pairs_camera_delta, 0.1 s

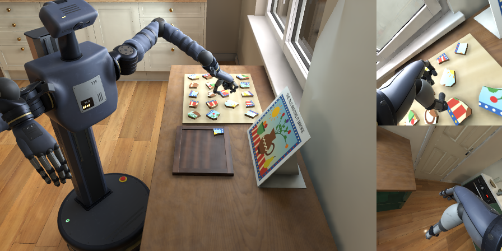R -358 108 814, 1 79 61, 77 39 -51, 96, tips 15 -12 123, 21 106 124, 4 106 125, -13 107 122, -28 104 102. L 186 -159 1550, 0 80 60, -99 8 -11, 31, tips 16 -15 107, 16 -79 108, 6 -43 74, -10 -40 66, -21 -39 60. Base. Camera 891, -1 -79 -61

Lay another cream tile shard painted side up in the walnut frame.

R: position x=+0 y=+0 z=+0 | L: position x=+15 y=-39 z=+54 rotation rx=+0.0 ry=-1.6 rz=-1.2 grip=-1 thumb thumb_x=+0 thumb_y=+0 thumb_z=+0 index index_x=+0 index_y=+0 index_z=+0 middle middle_x=+0 middle_y=+0 middle_z=+0 ring ring_x=+0 ring_y=+0 ring_z=+0 little little_x=+0 little_y=+0 little_z=+0 | base forward=+0 left=+0 turn_left=+0.0
